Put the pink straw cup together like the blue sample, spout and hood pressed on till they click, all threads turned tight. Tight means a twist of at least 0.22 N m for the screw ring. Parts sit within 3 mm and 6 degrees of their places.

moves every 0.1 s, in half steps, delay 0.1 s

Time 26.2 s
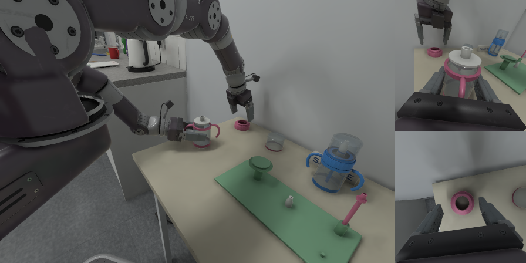C530 R550588429530593520557499418085e499497369 L508586396598517506506501400066e413524366

hold
hold
R501520496
R504542493
R501548494
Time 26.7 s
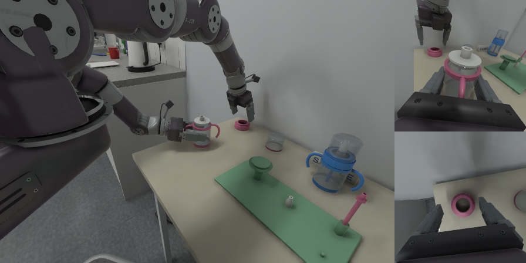C530 R550590429531593521557500418085e499499368 L508586396598517506506501400066e413524366

R498542498
R497524497
hold
hold
hold
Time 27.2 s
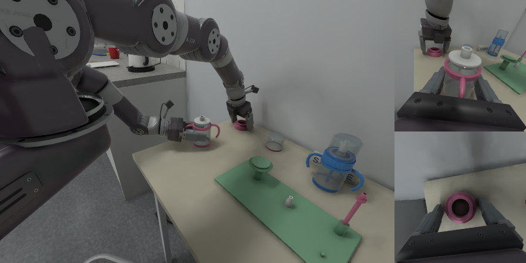C530 R551599428531593521557500418085e499508368 L508586396598517506506501400066e413524366

hold
hold
hold
R498496498
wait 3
R497498497500500500478
hold
hold
